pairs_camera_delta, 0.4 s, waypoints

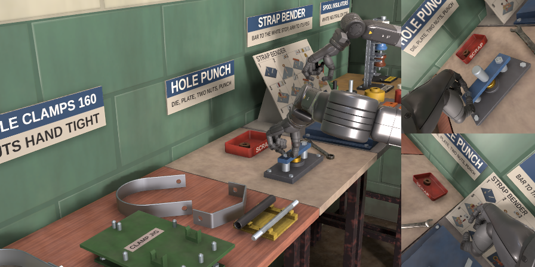R 414 -182 1737, 4 95 32, -92 -9 37, 13, tips 17 27 106, 17 67 108, 6 44 74, -9 40 66, -21 39 59. L 247 69 1443, 4 95 32, 59 24 -77, 4, tips 18 -32 106, 18 -60 107, 7 -44 67, -10 -40 59, -21 -40 54. Base. Camera 606, -4 -94 -33

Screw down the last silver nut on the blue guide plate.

R: position x=+0 y=+1 z=+0 grip=-1 thumb thumb_x=+0 thumb_y=+0 thumb_z=+0 index index_x=+0 index_y=+0 index_z=+0 middle middle_x=+0 middle_y=+0 middle_z=-1 ring ring_x=+0 ring_y=+0 ring_z=-1 little little_x=+0 little_y=+0 little_z=+0 | L: position x=-1 y=+1 z=+2 rotation rx=+1.9 ry=+32.6 rz=+11.0 grip=-4 thumb thumb_x=+0 thumb_y=-3 thumb_z=-1 index index_x=+1 index_y=+3 index_z=-1 middle middle_x=+0 middle_y=+0 middle_z=-2 ring ring_x=+0 ring_y=-1 ring_z=-2 little little_x=+0 little_y=+0 little_z=-1 | base forward=+0 left=+0 turn_left=+0.0
